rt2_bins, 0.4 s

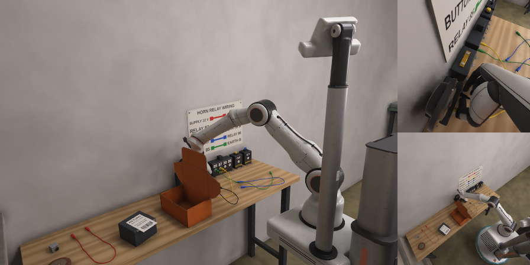R 754 217 39, 24 46 -85, 9 -89 -45, 9, tips 24 45 154, 25 89 157, 9 62 103, -14 57 90, -31 57 80. Base. Camera -528 894 761, 83 -48 -28, -51 -86 -5

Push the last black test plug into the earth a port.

0 118 118 144 126 128 129 239 128 128 128 128 128 128 128 127 130 128 128 131 128 128 130 128 128 128
